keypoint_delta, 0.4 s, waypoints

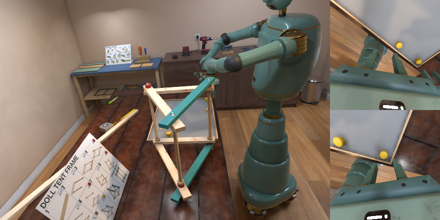R 244 710 1583, -1 100 0, -39 0 92, 43. L 241 649 1334, 1 100 -1, -32 1 95, 43. Base. Camera 825, -6 48 88, 99 12 0

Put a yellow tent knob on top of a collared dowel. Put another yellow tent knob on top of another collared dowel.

R505552505502500501501500501 L490604586508501504488501499 B500500500
